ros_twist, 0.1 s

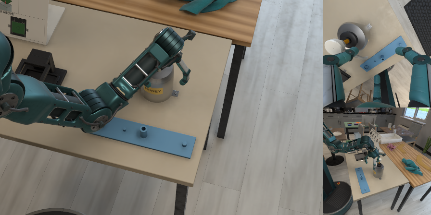R 560 114 983, 1 0 -100, -44 -90 -1, 99, tips 0 -58 152, 50 29 153, -50 29 152. Base. Camera 39 -687 2275, 29 46 -84, 85 -52 1

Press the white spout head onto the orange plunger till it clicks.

twist: {linear: {x: -0.032, y: 0.012, z: -0.001}, angular: {x: 0.04, y: 0.00, z: 0.14}}
gripper: {position: 0.100}
thumb: {thumb_x: 0.000, thumb_y: 0.000, thumb_z: 0.000}
index: {index_x: 0.000, index_y: 0.000, index_z: 0.000}
middle: {middle_x: 0.000, middle_y: 0.000, middle_z: 0.000}
cmd_vel: {linear: {x: 0.000, y: 0.000}, angular: {z: 0.00}}
